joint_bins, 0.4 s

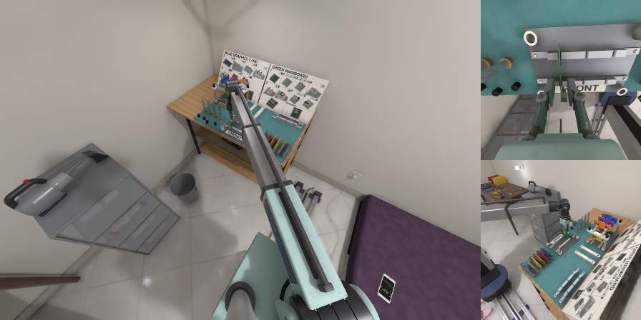R joints -48 89 262 243 0 -89 48, 694 720 97, 0 0 -100, 0 -100 0, 22. Torso joints 647. Base. Camera 15 210 826, 47 32 -82, 56 -83 0

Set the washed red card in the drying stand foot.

139 137 108 109 128 119 117 58 128 128 128 128
